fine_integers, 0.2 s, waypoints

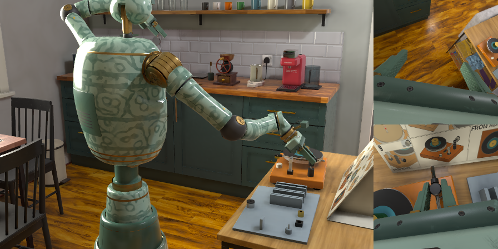R 564 -509 116, 38 -61 -70, -86 -52 -1, 22. L 410 320 582, 66 -16 -73, -24 -97 0, 110. Base. Camera -807 -1450 724, 59 76 -28, 79 -62 -1
56436,-50901,11554,22570,-12781,9615,2198,41043,31968,58208,28294,-3445,11092,11000,0,0,0

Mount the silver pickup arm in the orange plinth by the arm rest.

56467,-50900,11009,22573,-12781,9616,0,41049,31966,58200,28294,-3444,11092,11000,-2,1,1
